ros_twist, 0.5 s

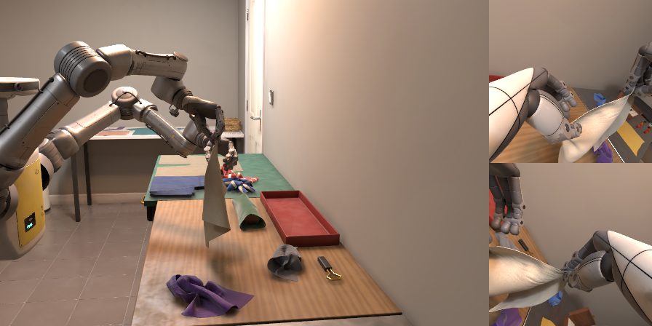R 657 -34 363, 14 -61 -78, 98 1 18, 0, tips 19 53 132, 27 60 137, 5 47 133, -11 51 131. L 676 74 279, -19 -89 -41, -98 21 0, 30, tips 15 -27 134, 25 -74 135, 7 -74 136, -11 -74 131. Base. Camera 601 -1314 571, 11 97 -21, 99 -11 1

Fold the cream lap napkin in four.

right_twist: {linear: {x: 0.000, y: 0.001, z: 0.000}, angular: {x: 0.00, y: 0.00, z: 0.00}}
right_gripper: {position: 0.000}
right_thumb: {thumb_x: 0.000, thumb_y: 0.000, thumb_z: 0.000}
right_index: {index_x: 0.000, index_y: 0.000, index_z: 0.000}
right_middle: {middle_x: 0.000, middle_y: 0.000, middle_z: 0.000}
right_ring: {ring_x: 0.000, ring_y: 0.000, ring_z: 0.000}
left_twist: {linear: {x: -0.016, y: -0.068, z: -0.032}, angular: {x: 0.00, y: 0.00, z: 0.00}}
left_gripper: {position: 0.030}
left_thumb: {thumb_x: 0.000, thumb_y: 0.000, thumb_z: 0.000}
left_index: {index_x: 0.000, index_y: 0.000, index_z: 0.000}
left_middle: {middle_x: 0.000, middle_y: 0.000, middle_z: 0.000}
left_ring: {ring_x: 0.000, ring_y: 0.000, ring_z: 0.000}
cmd_vel: {linear: {x: 0.000, y: 0.000}, angular: {z: 0.000}}
